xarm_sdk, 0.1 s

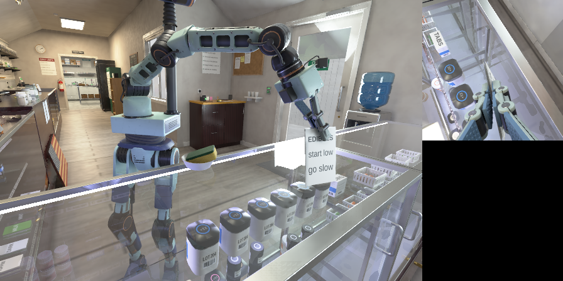R 347 743 1108, -10 55 -83, 84 49 22, 2. Camera 945 547 1235, -94 -18 -27, -20 98 2
arm.set_servo_cartesian([347.1, 742.8, 1108.1, 164.9, -30.7, 128.1])
arm.set_gripper_position(13)

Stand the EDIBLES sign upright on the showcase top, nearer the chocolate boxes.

arm.set_servo_cartesian([358.2, 729.1, 1128.1, 164.9, -30.7, 127.5])
arm.set_gripper_position(0)
